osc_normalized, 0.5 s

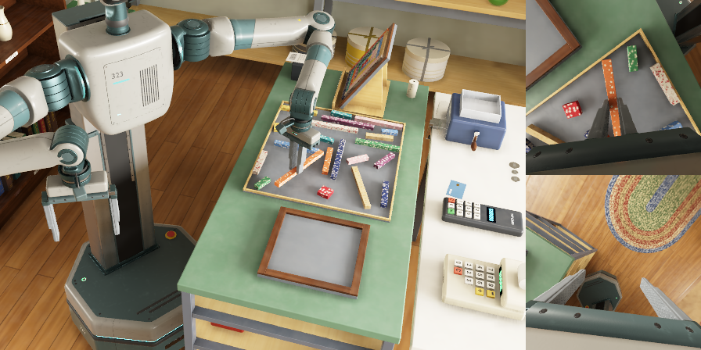R 491 -361 271, -1 0 -100, -47 -88 0, 128. L 430 391 59, 0 0 -100, -99 -16 0, 18. Base. Camera 1532 -737 1341, -57 51 -64, 64 77 4

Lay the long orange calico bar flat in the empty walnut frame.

[0.000, 0.000, 0.000, 0.000, 0.000, 0.000, -1.00, 0.483, 0.408, 0.171, 0.010, -0.011, -0.455, 1.00, 0.000, 0.000, 0.000]
